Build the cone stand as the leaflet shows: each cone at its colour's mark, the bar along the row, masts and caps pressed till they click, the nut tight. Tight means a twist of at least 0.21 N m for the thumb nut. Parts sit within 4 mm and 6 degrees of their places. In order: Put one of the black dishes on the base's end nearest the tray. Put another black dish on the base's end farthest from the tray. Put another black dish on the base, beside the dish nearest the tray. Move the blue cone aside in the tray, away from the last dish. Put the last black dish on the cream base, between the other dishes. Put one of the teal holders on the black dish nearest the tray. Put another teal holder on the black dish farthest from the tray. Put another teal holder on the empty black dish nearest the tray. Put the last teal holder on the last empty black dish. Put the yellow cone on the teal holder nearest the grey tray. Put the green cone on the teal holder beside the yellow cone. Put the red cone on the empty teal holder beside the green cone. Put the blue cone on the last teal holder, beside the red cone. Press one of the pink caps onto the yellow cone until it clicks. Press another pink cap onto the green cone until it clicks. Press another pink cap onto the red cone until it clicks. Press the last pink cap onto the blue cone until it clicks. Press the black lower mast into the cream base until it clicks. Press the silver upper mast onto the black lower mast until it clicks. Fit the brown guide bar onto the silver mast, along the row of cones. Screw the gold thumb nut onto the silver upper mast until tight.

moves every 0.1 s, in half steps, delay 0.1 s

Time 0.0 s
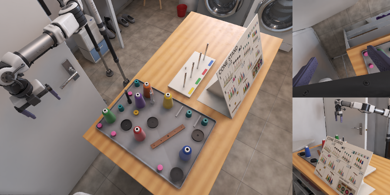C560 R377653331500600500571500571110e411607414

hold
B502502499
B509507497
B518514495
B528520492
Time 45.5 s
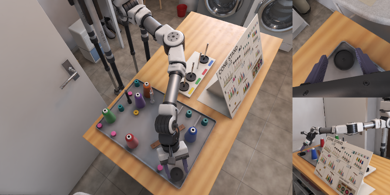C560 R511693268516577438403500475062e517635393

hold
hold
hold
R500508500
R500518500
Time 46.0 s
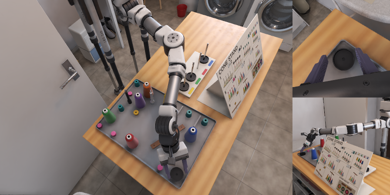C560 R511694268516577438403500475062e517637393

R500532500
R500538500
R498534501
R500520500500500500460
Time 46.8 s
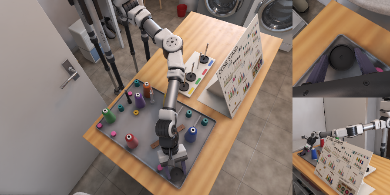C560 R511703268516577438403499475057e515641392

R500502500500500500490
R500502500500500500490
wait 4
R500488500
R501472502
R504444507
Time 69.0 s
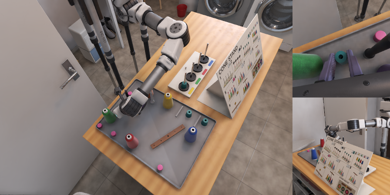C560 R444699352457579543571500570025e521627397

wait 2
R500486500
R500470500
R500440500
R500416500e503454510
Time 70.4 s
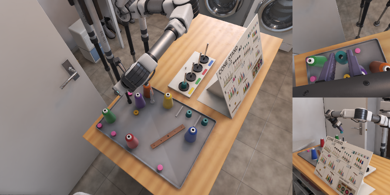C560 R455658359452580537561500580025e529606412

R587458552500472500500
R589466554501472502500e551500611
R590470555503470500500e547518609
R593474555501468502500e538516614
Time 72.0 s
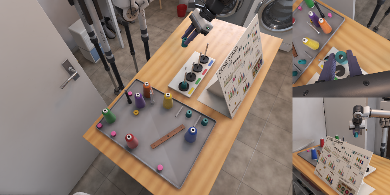C560 R529643403441580487479500598025e542608498

R597516554500470500500e478512549
R594522554502470499500
R590530552502470499500e481506537
R584536548502472499500e485504528
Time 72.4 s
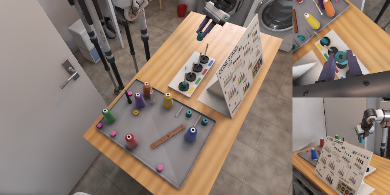C560 R551647416446579472455500589025e537611508

R565544537500478500500e491512520
R545550525500486500500
R523548512
R508536504
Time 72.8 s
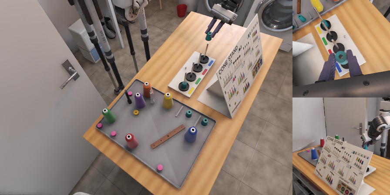C560 R564656423450579465443500582025e535614513

R500520500
hold
hold
hold
R500504500499498498500
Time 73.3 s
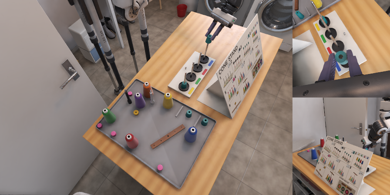C560 R564660423450579465443500582025e536617513

R500508500
R500512500497500500500
R500514500
R500518500
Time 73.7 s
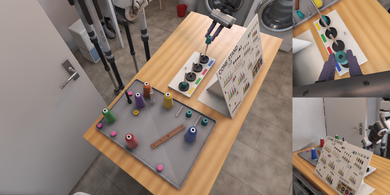C560 R564661423451579464443501582025e535618514

R500522500
R500534500
R500550500
R500564500e504524499
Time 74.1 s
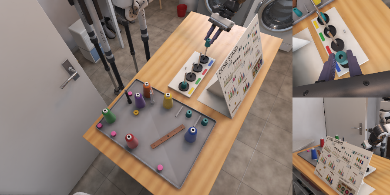C560 R564667423451579464443502582025e536621514

R500574500
R500576500
R500576500
R502568499
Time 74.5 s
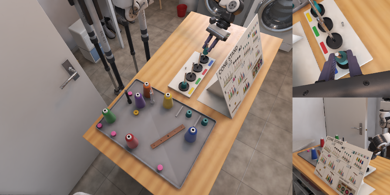C560 R564682423450579464443502582025e536627515

R500558500
R501540502
R500524500500500500510
R501512502500500500509
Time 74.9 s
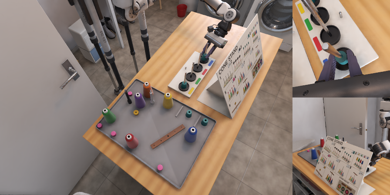C560 R564693423450579464443502582025e537634514

R500506500
hold
hold
hold
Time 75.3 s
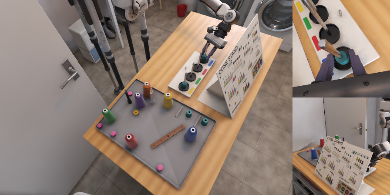C560 R564694423450579464443502582034e537635514

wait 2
R500488500
R500472500
R500444500
R500422500e495456504
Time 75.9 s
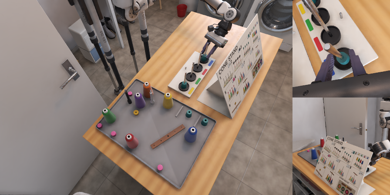C560 R564692423451579464443502582034e537633514

R499404496501498502500e497442497
R495400488503496500500
R490402472503492500500
R483410454502486499500
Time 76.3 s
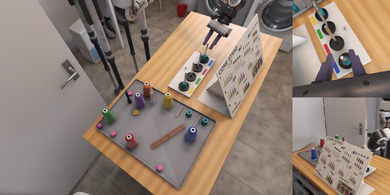C560 R563671421451580464441501581034e536623514

R476420437502480499500
R471430425502476499500
R468442415502474499500
R466452406502472499503e503444463
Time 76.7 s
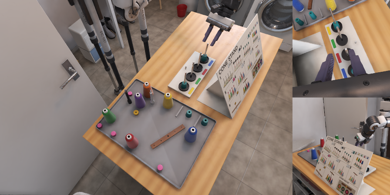C560 R558655408458581459430500571034e536613511

R464460403502470499500e504446461
R464468403503468497500e511468457
R464478400503468497500e519490451
R464484397502466496504e521494444
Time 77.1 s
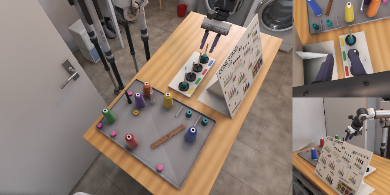C560 R551647388469583453416499555037e538603502

R464492397503466497500e524498436
R463498399503466497500e527504429
R463506399502468499500e524504420
R464516400503468497500e519500414
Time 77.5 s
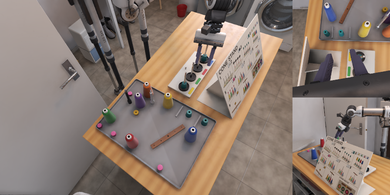C560 R543646367482584449406500534038e543602489

R465526402504468499500e517504408
R466536406504468499500e516516406
R469548416502472499500e512524412
R475560430502476499500e504514424
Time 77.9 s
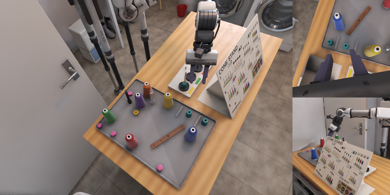C560 R536652347493586449401499512038e547604470

R482572447502482499500e501512442
R488580466502488499500
R494594484
R501602494500496500500
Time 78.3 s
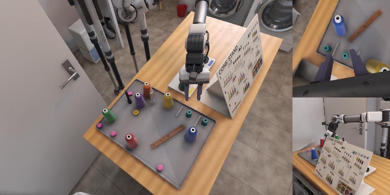C560 R532667337499587450400500501038e547607456

R502602499
R501592502
R500566503
R501540502
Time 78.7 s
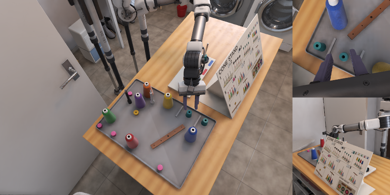C560 R532687337500587450400499500038e549616453

R500518500
hold
hold
hold
R500508500
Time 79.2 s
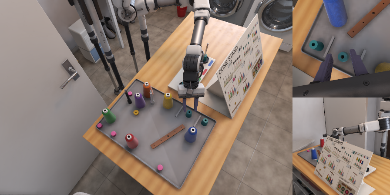C560 R532690337500586450400500500038e550618453

R500520500
R500532500
R500536500
R500532500
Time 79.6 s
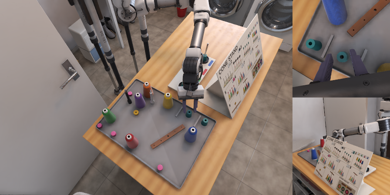C560 R532695337500586450400499500038e550620452

R501522502500502500462
R500510500
R500504500500500500500
R500502500
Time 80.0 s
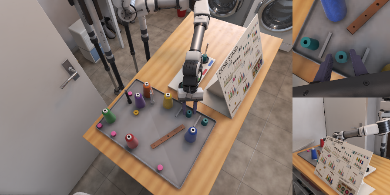C560 R532699337499586450400499501038e550623452

hold
hold
hold
hold
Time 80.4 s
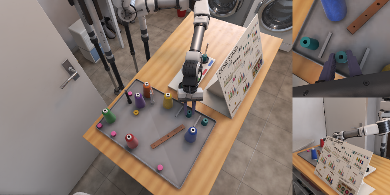C560 R532699337499586450400500500025e550623452

hold
R500488500
R500474503
R502450509500498500500
R504432517500494500500
R507418536500488500500
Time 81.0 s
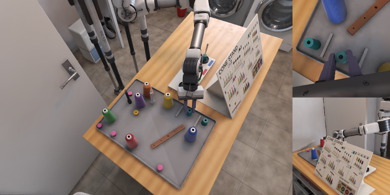C560 R532694338500586450400500500025e550620453

R508416550500484500500
R511420564500480500500
R513426572501478502500
R515432578501476502500e490476581
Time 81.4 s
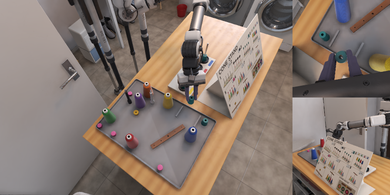C560 R534677347505586450401500489025e548609464

R516436582500474500500e489492584
R518444587500472500500e491512583
R517448590503472500500e484500584
R517454592501470502500e472486585
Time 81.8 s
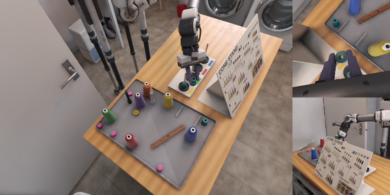C560 R537663364514586451404500471025e546605481

R517460595500470500500e462474586
R517472592500470500500e461480582
R516484582500474500500e471506571
R513506562503480500500e490534550
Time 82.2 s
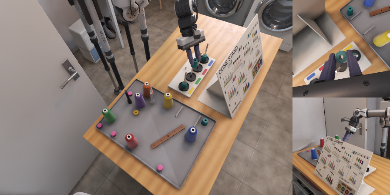C560 R540655381523586455411500454025e539602499

R508522540503488500500e498538533
R505530519500494500500
R502528506
R500516500
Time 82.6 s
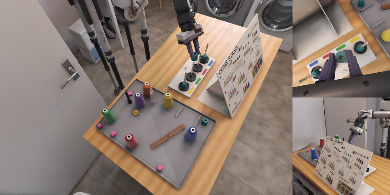C560 R542658393528587459418500443025e537608507

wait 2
R500500500
hold
R500504500
R500508500502498499500
